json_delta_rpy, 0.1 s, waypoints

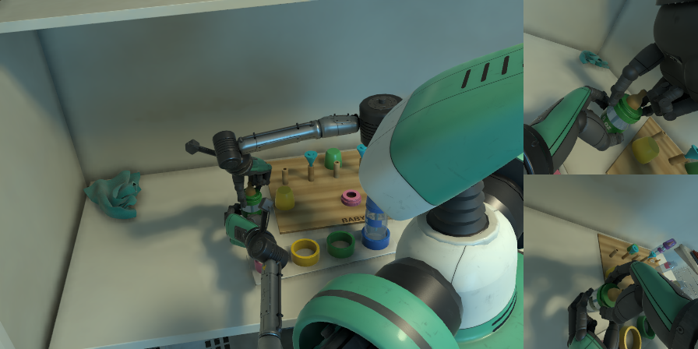R 589 -164 120, 1 1 -100, 26 -97 0, 45, tips 13 15 124, 24 73 125, 7 76 126, -10 43 56, -22 42 50. L 589 -162 68, 40 -86 -33, -91 -42 1, 45, tips 16 -12 124, 24 -71 125, 7 -73 125, -10 -43 56, -22 -42 51. Base. Camera -126 545 883, 56 -60 -57, -76 -65 -6

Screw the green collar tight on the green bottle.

{"right": {"position": {"x": -0.7, "y": -0.8, "z": 0.6}, "rotation": {"roll": -0.3, "pitch": -0.1, "yaw": -17.8}, "grip": 0.31, "thumb": {"thumb_x": 8.6, "thumb_y": 22.4, "thumb_z": -4.1}, "index": {"index_x": -1.9, "index_y": -9.9, "index_z": -2.2}, "middle": {"middle_x": -0.8, "middle_y": -12.2, "middle_z": -3.3}, "ring": {"ring_x": -0.1, "ring_y": 0.6, "ring_z": -0.3}, "little": {"little_x": 0.7, "little_y": -0.8, "little_z": 0.5}}, "left": {"position": {"x": 0.9, "y": 1.1, "z": -6.1}, "rotation": {"roll": 0.7, "pitch": -0.1, "yaw": 0.0}, "grip": 0.32, "thumb": {"thumb_x": -1.2, "thumb_y": -46.0, "thumb_z": -14.9}, "index": {"index_x": -3.3, "index_y": 22.4, "index_z": -7.0}, "middle": {"middle_x": -1.5, "middle_y": 22.9, "middle_z": -8.8}, "ring": {"ring_x": -0.4, "ring_y": 0.5, "ring_z": -0.3}, "little": {"little_x": 0.4, "little_y": 0.0, "little_z": -0.1}}, "base": {"forward": 0.1, "left": 0.1, "turn_left": 0.0}}
